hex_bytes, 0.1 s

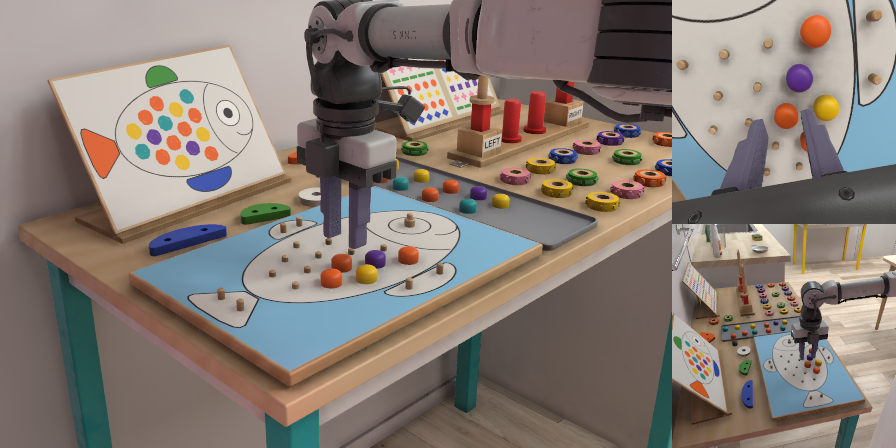R 7 369 836, -1 100 0, 69 1 -73, 31. Base. Camera 1200, 0 40 92, 100 1 0

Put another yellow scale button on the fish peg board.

9067FF7CF800800800B86800800800
